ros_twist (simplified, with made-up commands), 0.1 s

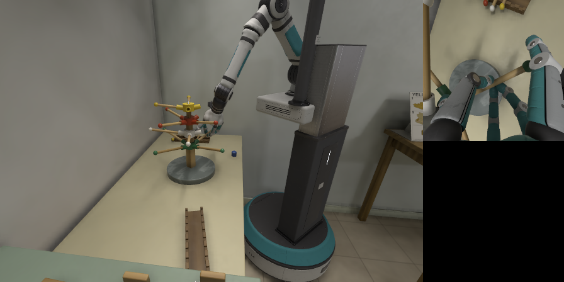R 271 448 173, 41 7 -91, -86 -30 -41, 6, tips 0 -11 146, 89 -29 145, 6 9 146, -6 9 146, -99 -32 140. Base. Camera -561 1008 576, 75 -52 -41, -57 -82 0

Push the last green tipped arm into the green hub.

twist: {linear: {x: 0.007, y: -0.017, z: 0.003}, angular: {x: 0.00, y: 0.00, z: 0.00}}
gripper: {position: 0.023}
thumb: {thumb_x: 0.000, thumb_y: 0.000, thumb_z: 0.000}
index: {index_x: 0.000, index_y: 0.000, index_z: 0.000}
middle: {middle_x: 0.000, middle_y: 0.000, middle_z: 0.000}
ring: {ring_x: 0.000, ring_y: 0.000, ring_z: 0.000}
little: {little_x: 0.000, little_y: 0.000, little_z: 0.000}
cmd_vel: {linear: {x: 0.000, y: 0.000}, angular: {z: 0.00}}
